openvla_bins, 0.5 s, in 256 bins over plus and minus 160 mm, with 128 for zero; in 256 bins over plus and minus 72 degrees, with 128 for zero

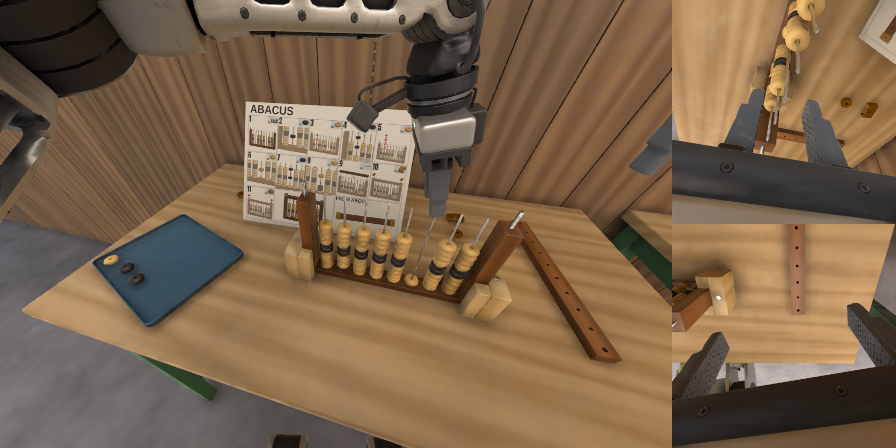R 416 -70 254, 0 76 66, 100 1 -1, 110. L 140 -37 318, 24 76 61, 17 -65 74, 36. Base. Head 1 41. Camera 400, 0 -76 -66

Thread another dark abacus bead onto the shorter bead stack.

128 128 128 128 128 128 255 38 116 120 128 126 127 84 128 128 128 128 128
